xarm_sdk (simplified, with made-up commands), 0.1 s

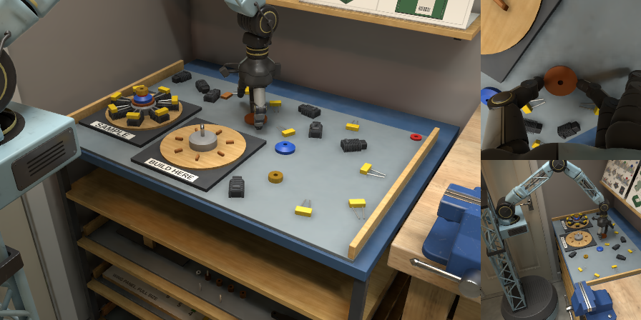R 767 -196 37, 0 0 -100, 82 57 0, 61, tips 0 -44 176, 30 121 160, 0 40 178, -30 122 159. Camera -413 -760 718, 75 39 -54, 46 -89 0
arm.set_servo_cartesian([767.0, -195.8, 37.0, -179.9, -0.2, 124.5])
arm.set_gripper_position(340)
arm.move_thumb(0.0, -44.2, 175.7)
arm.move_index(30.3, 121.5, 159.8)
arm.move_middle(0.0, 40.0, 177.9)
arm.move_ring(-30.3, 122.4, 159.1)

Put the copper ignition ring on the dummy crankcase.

arm.set_servo_cartesian([767.1, -195.8, 39.4, -179.9, -0.2, 124.5])
arm.set_gripper_position(252)
arm.move_thumb(0.0, -34.6, 174.9)
arm.move_index(30.3, 114.2, 165.7)
arm.move_middle(0.0, 25.7, 175.2)
arm.move_ring(-30.3, 114.7, 165.2)
